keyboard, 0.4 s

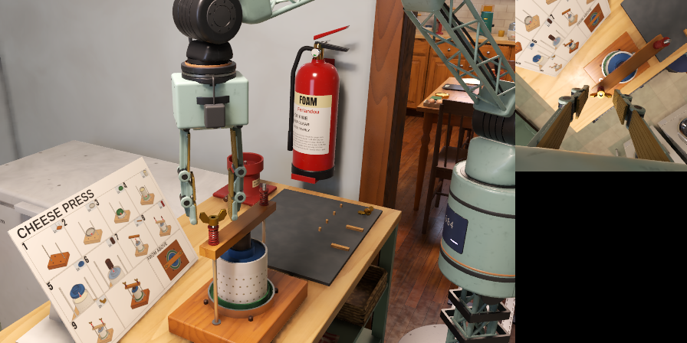R -80 409 835, 0 100 1, 97 0 23, 60. Base. Camera 1582, 0 38 93, 100 -1 0

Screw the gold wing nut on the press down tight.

> a7 r1 w28
